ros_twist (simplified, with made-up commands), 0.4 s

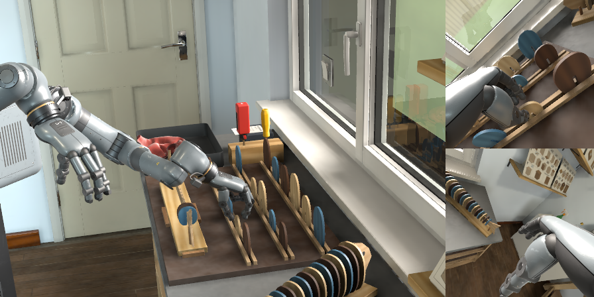R 605 -134 1209, 0 0 -100, 100 0 0, 96, tips 17 -13 122, 29 106 123, 6 107 125, -18 107 121. L 534 454 885, 6 9 -99, -69 -71 -11, 19, tips 16 -29 123, 25 -65 125, 6 -65 125, -13 -40 66. Base. Camera 1608 -946 1727, -58 73 -34, 79 61 -5

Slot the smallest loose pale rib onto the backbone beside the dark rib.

right_twist: {linear: {x: 0.000, y: 0.000, z: 0.000}, angular: {x: 0.00, y: 0.00, z: 0.00}}
right_gripper: {position: 0.096}
right_thumb: {thumb_x: 0.000, thumb_y: 0.000, thumb_z: 0.000}
right_index: {index_x: 0.000, index_y: 0.000, index_z: 0.000}
right_middle: {middle_x: 0.000, middle_y: 0.000, middle_z: 0.000}
right_ring: {ring_x: 0.000, ring_y: 0.000, ring_z: 0.000}
left_twist: {linear: {x: 0.000, y: 0.000, z: -0.022}, angular: {x: 0.00, y: 0.00, z: 0.00}}
left_gripper: {position: 0.007}
left_thumb: {thumb_x: 0.000, thumb_y: -0.011, thumb_z: 0.000}
left_index: {index_x: -0.001, index_y: 0.014, index_z: 0.000}
left_middle: {middle_x: 0.000, middle_y: 0.015, middle_z: 0.000}
left_ring: {ring_x: 0.000, ring_y: 0.000, ring_z: 0.000}
cmd_vel: {linear: {x: 0.000, y: 0.000}, angular: {z: 0.000}}
